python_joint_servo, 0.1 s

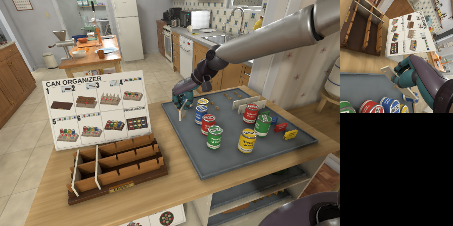R joints 18 26 38 96 8 30 -58, 567 176 161, 17 -10 -98, 49 87 0, 1, tips 16 38 124, 21 55 126, 4 53 125, -13 49 121, -27 51 109. Torso joints 672. Base. Camera 32 382 528, 79 -22 -57, -30 -95 -5
arm.servo_j([0.311, 0.450, 0.669, 1.683, 0.148, 0.526, -1.009])
arm.gripper.move(0.001)
arm.move_thumb(0.016, 0.038, 0.124)
arm.move_index(0.021, 0.055, 0.126)
arm.move_middle(0.004, 0.053, 0.125)
arm.move_ring(-0.013, 0.049, 0.121)
arm.move_little(-0.027, 0.051, 0.109)
torso.move(0.672)
base.move(0.000, 0.000, 0.000)

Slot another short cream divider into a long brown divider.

arm.servo_j([0.201, 0.491, 0.744, 1.655, 0.116, 0.564, -1.057])
arm.gripper.move(0.000)
arm.move_thumb(0.016, 0.049, 0.120)
arm.move_index(0.021, 0.048, 0.123)
arm.move_middle(0.004, 0.051, 0.124)
arm.move_ring(-0.012, 0.047, 0.120)
